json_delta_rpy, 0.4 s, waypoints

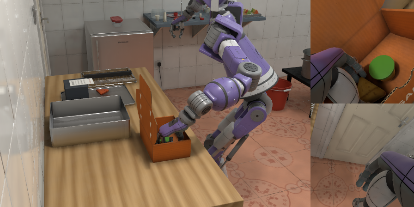R 384 -394 152, 0 0 -100, 100 0 0, 22, tips 15 28 124, 24 65 125, 6 65 125, -10 40 66. L 158 715 18, 0 0 -100, -96 -28 0, 51, tips 15 -13 124, 24 -80 125, 6 -78 125, -10 -42 59. Base. Camera -112 1841 752, 25 -87 -43, -96 -28 0

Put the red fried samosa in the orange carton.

{"right": {"position": {"x": 0.9, "y": -0.2, "z": 1.0}, "rotation": {"roll": 0.9, "pitch": -0.5, "yaw": 0.0}, "grip": 0.23, "thumb": {"thumb_x": 0.0, "thumb_y": 0.1, "thumb_z": 0.0}, "index": {"index_x": 0.0, "index_y": 0.6, "index_z": -0.2}, "middle": {"middle_x": 0.0, "middle_y": 0.2, "middle_z": 0.1}, "ring": {"ring_x": 0.0, "ring_y": 0.0, "ring_z": -0.1}}, "left": {"position": {"x": -0.3, "y": 0.1, "z": 4.9}, "grip": 0.63, "thumb": {"thumb_x": 0.0, "thumb_y": 4.0, "thumb_z": 0.0}, "index": {"index_x": 0.0, "index_y": -5.3, "index_z": 0.0}, "middle": {"middle_x": 0.0, "middle_y": -5.8, "middle_z": 0.0}, "ring": {"ring_x": 0.0, "ring_y": 1.3, "ring_z": 6.3}}, "base": {"forward": 0.1, "left": 0.1, "turn_left": 0.0}}
